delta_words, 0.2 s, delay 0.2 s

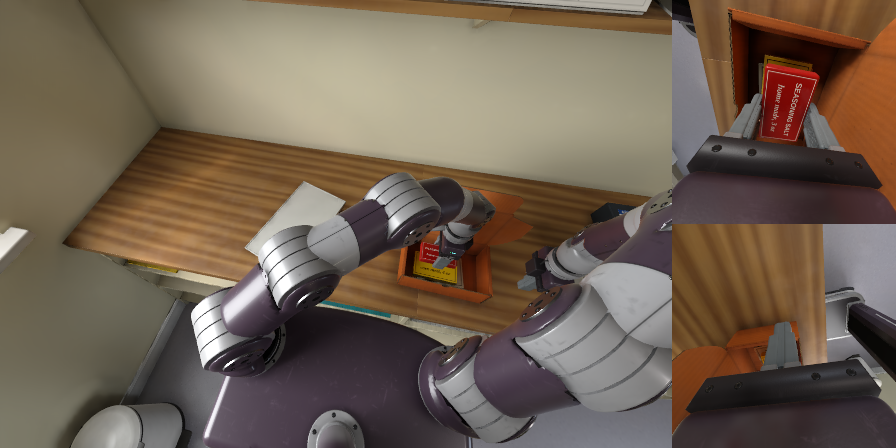R 478 652 228, 0 100 1, -25 1 -97, 0. L 292 688 331, 0 100 1, 25 -1 97, 57. Base. Head 12 58. Camera 795, 0 85 53, 100 0 0

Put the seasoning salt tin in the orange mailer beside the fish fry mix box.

R left 1 up 1 L down 30 tipaway 0 close 9 B500500500
